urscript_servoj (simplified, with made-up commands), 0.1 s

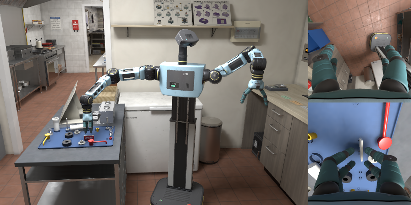R joints 78 77 -102 68 96 -67 -32, 427 -575 81, 0 0 -100, 93 37 0, 22, tips 19 -19 130, 19 19 131, -19 19 131, -19 -19 131. L joints 20 129 -21 106 -54 84 -90, 345 479 367, 0 0 -100, 0 -100 0, 112, tips 19 66 131, 19 -66 131, -19 -66 131, -19 66 131. Torso joints 832. Base. Camera 1867 301 820, -91 -26 -31, -27 96 1
right: servoj([1.3563, 1.3501, -1.7717, 1.1896, 1.6836, -1.1727, -0.5549])
right: rq_move(205)
right: set_thumb([0.019, -0.019, 0.130])
right: set_index([0.019, 0.019, 0.131])
right: set_middle([-0.019, 0.019, 0.131])
right: set_ring([-0.019, -0.019, 0.131])
left: servoj([0.3466, 2.2468, -0.3606, 1.8467, -0.9443, 1.4674, -1.5704])
left: rq_move(0)
left: set_thumb([0.019, 0.066, 0.131])
left: set_index([0.019, -0.066, 0.131])
left: set_middle([-0.019, -0.066, 0.131])
left: set_ring([-0.019, 0.066, 0.131])
set_torso([0.832])
set_base([0.000, 0.000, 0.0000])

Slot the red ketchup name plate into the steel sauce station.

right: servoj([1.2997, 1.3069, -1.7952, 1.1353, 1.7181, -1.1006, -0.5761])
set_base([0.000, 0.000, 0.0001])
